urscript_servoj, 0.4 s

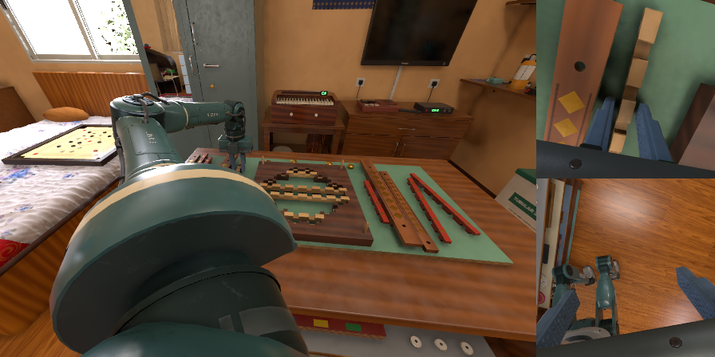R joints -7 131 35 98 -45 104 -151, 350 -329 1141, 0 0 -100, 0 -100 0, 110. L joints 62 105 -77 71 -78 79 26, 229 713 830, 0 -1 -100, 87 -50 1, 25. Torso joints 283. Base. Head 66 35. Camera 65 80 1229, 34 75 -57, 91 -41 0
servoj([-0.1209, 2.2783, 0.6067, 1.7122, -0.7877, 1.8095, -2.6316]) # right
rq_move(0) # right
servoj([1.0802, 1.8396, -1.3468, 1.2464, -1.3576, 1.3837, 0.4455]) # left
rq_move(197) # left
set_torso([0.283])
set_base([0.000, 0.000, 0.0000])
set_head([1.1489, 0.6074])

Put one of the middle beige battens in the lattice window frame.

servoj([1.0779, 1.8378, -1.3530, 1.2464, -1.3548, 1.3751, 0.4451]) # left
rq_move(238) # left
set_base([0.000, 0.000, 0.0001])
